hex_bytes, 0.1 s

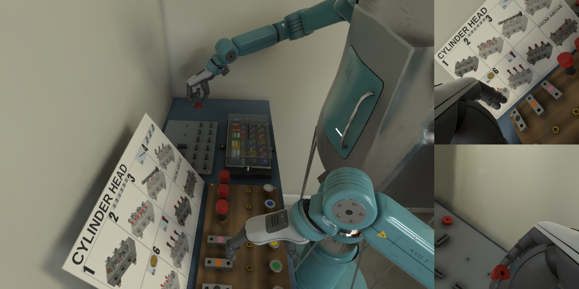R -77 537 883, -2 98 -18, -100 -1 7, 11, tips 15 28 124, 16 64 126, 7 44 65. L 89 501 266, 3 100 0, 100 -3 -8, 96, tips 15 12 123, 21 -106 124, 4 -106 125. Base. Camera 647, 0 64 77, 100 0 0

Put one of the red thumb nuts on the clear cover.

7CA6DE7F5800800800FFF80080C8008017F07FF800800800800800800800800800000800800800800800800800800800800800800
